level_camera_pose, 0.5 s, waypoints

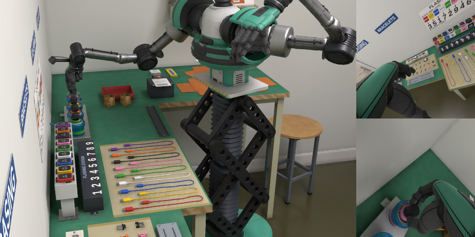R -465 709 1971, 1 100 0, -41 0 91, 25, tips 14 24 124, 24 63 126, 6 65 125, -10 43 56, -22 42 51. L 206 355 1293, 0 100 0, 88 0 48, 96, tips 15 12 123, 21 -106 124, 4 -106 125, -13 -107 122, -28 -104 102. Base. Camera 1634, 0 39 92, 100 0 0
R384677743501600500459500591025t500500500i500500500m500500500r500500500l500500500 L551589573500600500588500548096t500500500i500500500m500500500r500500500l500500500 B500500500

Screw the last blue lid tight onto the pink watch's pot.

R384677743501600501410500544046t500489500i500515500m500514500r500498504l501498503
